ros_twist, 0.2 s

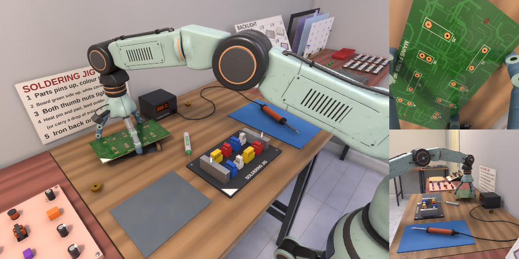R 634 192 853, 0 0 -100, 98 -19 0, 142, tips 0 -91 142, 71 43 146, -70 43 146. Base. Camera 81 491 1269, 55 -62 -56, -76 -65 -2

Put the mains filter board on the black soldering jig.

twist: {linear: {x: -0.037, y: -0.022, z: 0.112}, angular: {x: -0.02, y: 0.03, z: 0.04}}
gripper: {position: 0.140}
thumb: {thumb_x: 0.000, thumb_y: 0.000, thumb_z: 0.000}
index: {index_x: 0.000, index_y: 0.000, index_z: 0.000}
middle: {middle_x: 0.000, middle_y: 0.000, middle_z: 0.000}
cmd_vel: {linear: {x: 0.000, y: 0.000}, angular: {z: 0.00}}
